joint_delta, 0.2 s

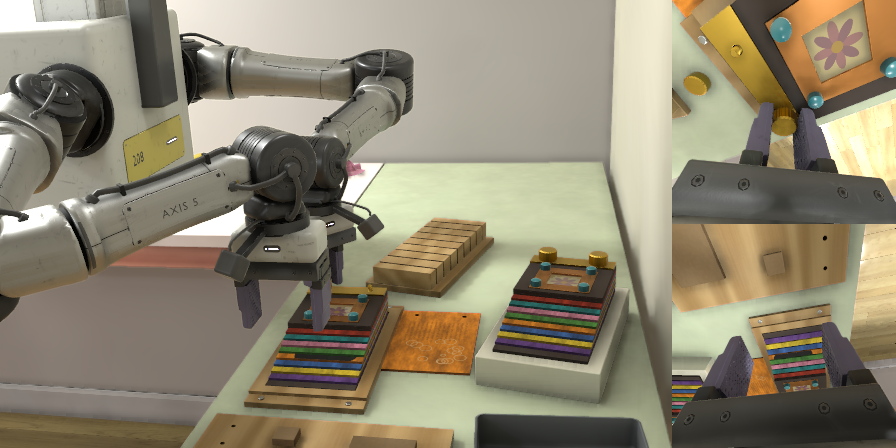R joints 52 72 -49 123 83 -99 -44, 407 -375 143, 0 0 -100, -100 0 0, 70. L joints 86 4 -101 107 83 -80 -115, 370 -86 72, 0 0 -100, -63 -78 0, 24. Torso joints 378. Base. Camera 690 -1206 524, -24 92 -30, 97 23 -6

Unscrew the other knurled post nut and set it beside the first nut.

R498500499500498502500500 L484502513499489484792476 T502 B500500500
